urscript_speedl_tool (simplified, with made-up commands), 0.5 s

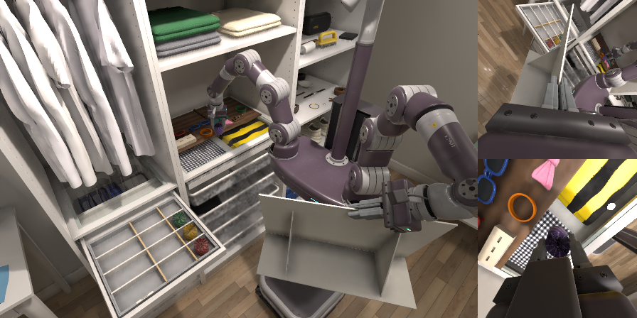R -136 791 1263, -2 99 13, 100 2 2, 45. L 249 498 415, -63 65 42, 18 -41 90, 7. Base. Camera 959, -2 63 78, 100 4 0

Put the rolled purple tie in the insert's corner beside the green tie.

right: speedl(in_tool([-0.275, 0.047, -0.025, 0.02, -0.02, -0.33]), a=5)
right: rq_move(143)
left: speedl(in_tool([0.000, 0.000, 0.000, 0.00, 0.00, 0.00]), a=5)
left: rq_move(255)
set_base([0.000, 0.000, 0.000])
